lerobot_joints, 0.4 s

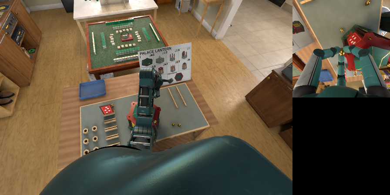R joints 42 27 90 -16 -80 -159, 434 -355 216, -1 0 -100, -41 91 0, 12, tips 0 -12 152, 13 8 152, -13 7 152. Torso joints 812. Base. Head -37 57. Camera 86 -42 893, 43 -33 -84, -60 -80 0
{"j1.pos": 41.8, "j2.pos": 27.3, "j3.pos": 89.8, "j4.pos": -15.5, "j5.pos": -80.4, "j6.pos": -158.5, "grip.pos": 8, "thumb_x.pos": 0.0, "thumb_y.pos": -12.1, "thumb_z.pos": 151.6, "index_x.pos": 13.2, "index_y.pos": 7.6, "index_z.pos": 151.7, "middle_x.pos": -12.9, "middle_y.pos": 7.4, "middle_z.pos": 151.7, "t1.pos": 811.8, "forward.pos": 0.0, "left.pos": 0.0, "turn_left.pos": 0.0, "pan.pos": -36.9, "tilt.pos": 57.1}

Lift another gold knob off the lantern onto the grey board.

{"j1.pos": 50.6, "j2.pos": 26.7, "j3.pos": 74.1, "j4.pos": -14.1, "j5.pos": -63.3, "j6.pos": -157.2, "grip.pos": 0, "thumb_x.pos": 0.0, "thumb_y.pos": -2.0, "thumb_z.pos": 146.5, "index_x.pos": -3.8, "index_y.pos": -0.4, "index_z.pos": 142.7, "middle_x.pos": 3.0, "middle_y.pos": 1.5, "middle_z.pos": 142.8, "t1.pos": 811.8, "forward.pos": 0.0, "left.pos": 0.0, "turn_left.pos": 0.0, "pan.pos": -36.9, "tilt.pos": 57.1}
